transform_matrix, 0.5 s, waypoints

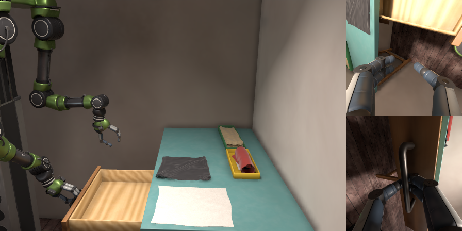R 277 -107 716, 88 0 -47, 47 0 88, 0, tips 0 -2 142, 12 2 145, -12 2 145. L 390 189 891, 52 9 -85, -84 -14 -53, 40, tips 0 29 146, 12 -28 146, -12 -28 146. Base. Camera 797 -1313 1491, -5 96 -28, 100 5 -1
right matrix: -0.004 0.472 0.882 0.277 1.000 0.000 0.005 -0.107 0.002 0.882 -0.472 0.716; gripper: 0.000; thumb: 0.000 -0.002 0.142; index: 0.012 0.002 0.145; middle: -0.012 0.002 0.145
left matrix: 0.171 -0.835 0.523 0.390 -0.985 -0.143 0.093 0.189 -0.003 -0.531 -0.847 0.891; gripper: 0.040; thumb: 0.000 0.029 0.146; index: 0.012 -0.028 0.146; middle: -0.012 -0.028 0.146
base: 0.000 0.000 0.000

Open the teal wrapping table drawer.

right matrix: -0.005 0.472 0.881 0.277 1.000 0.000 0.005 -0.107 0.002 0.881 -0.472 0.717; gripper: 0.024; thumb: 0.000 -0.022 0.145; index: 0.012 0.021 0.146; middle: -0.012 0.026 0.147
left matrix: 0.171 -0.835 0.523 0.389 -0.985 -0.143 0.093 0.189 -0.003 -0.531 -0.847 0.891; thumb: 0.000 0.030 0.145
